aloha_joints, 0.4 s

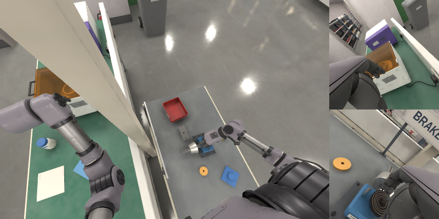R joints -33 40 107 76 -61 -86, 201 -343 81, 1 2 -100, 18 98 2, 61, tips 15 9 125, 24 85 126, 5 85 125, -11 40 66, -27 38 59. L joints 37 -10 99 -10 -99 -2, 607 214 428, 0 0 -100, -100 0 0, 96, tips 15 12 123, 26 -105 124, 5 -106 125, -16 -106 122, -40 -102 103. Torso joints 675. Base. Head -30 66. Camera 211 -30 945, 35 -20 -91, -50 -87 0
[0.642, -0.173, 1.729, -0.175, -1.722, -0.027, 1.00, 0.015, 0.012, 0.123, 0.026, -0.105, 0.124, 0.005, -0.106, 0.125, -0.016, -0.106, 0.122, -0.040, -0.102, 0.103, -0.582, 0.694, 1.868, 1.322, -1.066, -1.496, 0.63, 0.015, 0.009, 0.125, 0.024, 0.085, 0.126, 0.005, 0.085, 0.125, -0.011, 0.040, 0.066, -0.027, 0.038, 0.059, 0.675, 0.000, 0.000, 0.000, -0.524, 1.152]

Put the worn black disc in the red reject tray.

[0.642, -0.173, 1.729, -0.175, -1.722, -0.027, 1.00, 0.015, 0.012, 0.123, 0.026, -0.105, 0.124, 0.005, -0.106, 0.125, -0.016, -0.106, 0.122, -0.040, -0.102, 0.103, -0.582, 0.695, 1.869, 1.322, -1.065, -1.495, 0.50, 0.015, 0.016, 0.125, 0.023, 0.078, 0.126, 0.005, 0.076, 0.125, -0.012, 0.041, 0.065, -0.027, 0.038, 0.059, 0.675, 0.000, 0.000, 0.000, -0.523, 1.151]
